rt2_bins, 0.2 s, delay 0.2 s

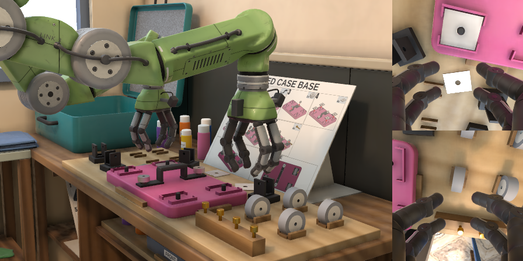R 487 -234 134, 0 0 -100, 21 -98 0, 34, tips 18 -25 147, 18 25 147, -18 24 146, -18 -24 146. L 514 215 92, 0 0 -100, -99 -16 0, 44, tips 19 30 146, 18 -30 147, -18 -29 146, -18 30 147. Base. Camera -167 -1060 404, 53 83 -19, 84 -54 0

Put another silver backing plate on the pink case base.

0 128 128 128 128 128 128 186 128 128 128 128 128 128 128 128 128 128 128 128 127 133 126 128 127 132 166 128 128 128 128 128 128 128 128 128 128 128 128 128 128 128
